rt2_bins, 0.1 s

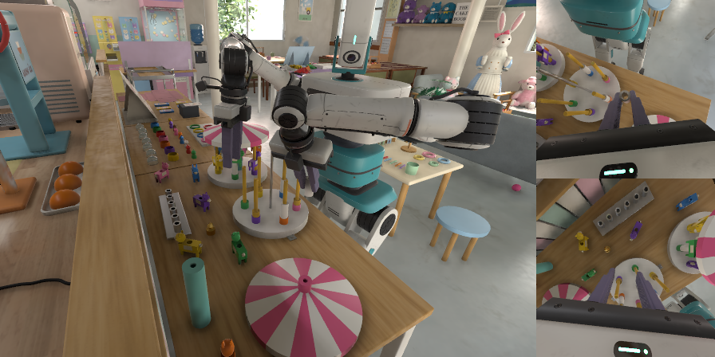R 480 -38 216, 4 -6 -100, -81 -59 0, 49. L 374 172 198, -47 -18 -86, -37 93 1, 21. Base. Camera 826 596 549, -53 -70 -48, -81 59 2

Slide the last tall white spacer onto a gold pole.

0 134 115 124 138 134 121 157 133 109 136 128 128 131 254 128 128 128
